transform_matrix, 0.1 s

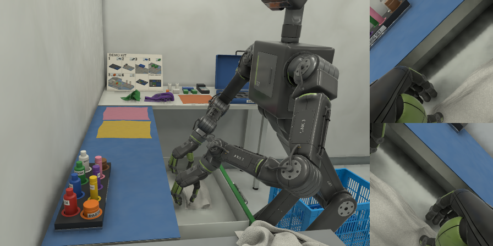R 373 -70 730, -1 0 -100, 99 12 -1, 27, tips 15 26 125, 21 68 125, 4 68 125, -12 68 122, -28 70 110. L 390 119 728, 1 1 -100, -99 12 -1, 26, tips 15 -26 125, 21 -67 125, 4 -67 126, -13 -68 122, -28 -70 109. Base. Camera 577 1028 1321, -18 -93 -32, -98 17 5
right matrix: -0.124 0.992 -0.011 0.373 0.992 0.124 0.000 -0.070 0.001 -0.011 -1.000 0.730; gripper: 0.027; thumb: 0.015 0.026 0.125; index: 0.021 0.068 0.125; middle: 0.004 0.068 0.125; ring: -0.012 0.068 0.122; little: -0.028 0.070 0.110
left matrix: -0.123 -0.992 0.008 0.390 -0.992 0.123 0.008 0.119 -0.009 -0.007 -1.000 0.728; gripper: 0.026; thumb: 0.015 -0.026 0.125; index: 0.021 -0.067 0.125; middle: 0.004 -0.067 0.126; ring: -0.013 -0.068 0.122; little: -0.028 -0.070 0.109
base: 0.000 0.000 0.000

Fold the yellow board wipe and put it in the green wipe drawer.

right matrix: -0.124 0.992 -0.011 0.373 0.992 0.124 0.000 -0.070 0.001 -0.011 -1.000 0.732; thumb: 0.015 0.026 0.124; index: 0.021 0.069 0.126; middle: 0.004 0.067 0.126; little: -0.027 0.070 0.110
left matrix: -0.123 -0.992 0.008 0.390 -0.992 0.123 0.008 0.119 -0.009 -0.007 -1.000 0.729; middle: 0.004 -0.067 0.125; little: -0.027 -0.070 0.109
